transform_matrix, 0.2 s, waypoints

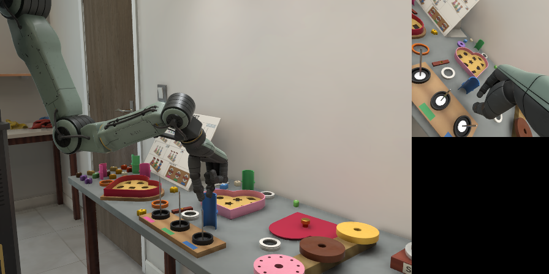R 257 -493 929, -5 -4 -100, 100 -8 -4, 6, tips 19 38 149, 21 74 151, 8 53 90, -13 49 80. Base. Camera -575 -1049 1262, 82 55 -17, 55 -83 -1
matrix: 0.083 0.995 -0.047 0.257 0.996 -0.085 -0.037 -0.493 -0.041 -0.044 -0.998 0.929; gripper: 0.006; thumb: 0.019 0.038 0.149; index: 0.021 0.074 0.151; middle: 0.008 0.053 0.090; ring: -0.013 0.049 0.080
base: 0.000 0.000 0.000

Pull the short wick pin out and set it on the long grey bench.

matrix: 0.170 0.985 0.010 0.237 0.982 -0.170 0.080 -0.506 0.080 -0.003 -0.997 0.938
